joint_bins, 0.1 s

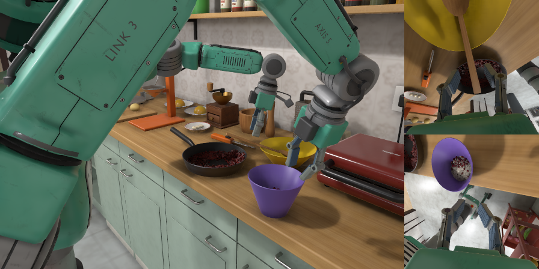R joints 146 -6 12 93 23 -55 -14, 514 -104 182, -8 33 -94, 21 -92 -35, 30. L joints 106 23 64 57 -65 -95 9, 624 287 123, -21 9 -97, -35 -94 -1, 50. Torso joints 292. Base. Camera 140 -589 469, 30 89 -34, 94 -33 -2

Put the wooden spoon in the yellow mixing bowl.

128 128 128 128 128 128 128 66 136 134 127 139 131 125 132 110 128 128 128 128
